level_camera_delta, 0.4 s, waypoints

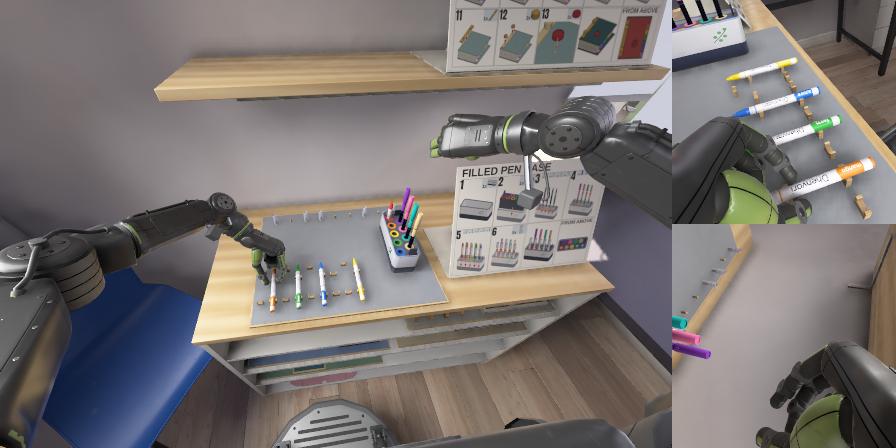R 240 270 483, 10 59 80, -99 -1 12, 8, tips 20 27 125, 21 61 126, 5 39 109, -9 34 64, -20 35 59. L -167 556 338, 6 88 -46, -99 0 -13, 5, tips 21 -30 125, 21 -63 125, 5 -37 69, -9 -34 64, -20 -36 59. Base. Camera 585, 0 72 70, 100 0 0

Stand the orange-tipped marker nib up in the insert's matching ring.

R500500500500500500499t500500500i500499500m500500500r500500500l501499501 L500505498500500500496t499495500i500503500m500500500r500501500l501500501 B500500500
